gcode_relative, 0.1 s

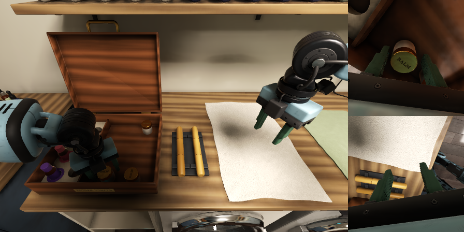R 421 -259 197, 0 0 -100, -90 -43 0, 50. L 383 221 46, -1 0 -100, 52 -85 0, 59. Base. Head 0 42. Camera 149 0 502, 74 0 -67, 0 -100 0

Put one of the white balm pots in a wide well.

T2 G91 G1 X-0.2 Y-0.1 Z-0.5 A0.0 B0.0 C0.0 S19.5
